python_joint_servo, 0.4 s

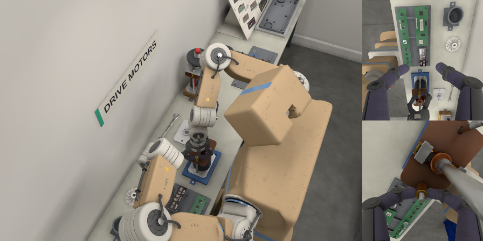R joints 115 -10 -111 110 -59 13 -2, 273 -23 146, 0 0 -100, -86 -51 0, 13, tips 0 -17 130, 0 13 130. L joints 144 32 -112 127 -69 40 5, 296 219 316, 0 0 -100, 100 1 0, 46, tips 0 31 146, 0 -31 146. Torso joints 488. Base. Camera 3 563 1388, 28 -49 -83, -89 -45 -4
right.servo_j([2.003, -0.167, -1.941, 1.912, -1.031, 0.234, -0.038])
right.gripper.move(0.013)
right.move_thumb(0.000, -0.017, 0.130)
right.move_index(0.000, 0.013, 0.130)
left.servo_j([2.516, 0.550, -1.952, 2.208, -1.203, 0.693, 0.079])
left.gripper.move(0.046)
left.move_thumb(0.000, 0.031, 0.146)
left.move_index(0.000, -0.031, 0.146)
torso.move(0.488)
base.move(0.000, 0.000, 0.000)

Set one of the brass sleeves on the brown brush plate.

right.servo_j([1.997, -0.167, -1.946, 1.911, -1.028, 0.225, -0.040])
right.gripper.move(0.000)
right.move_thumb(0.000, -0.012, 0.127)
right.move_index(0.000, 0.005, 0.126)
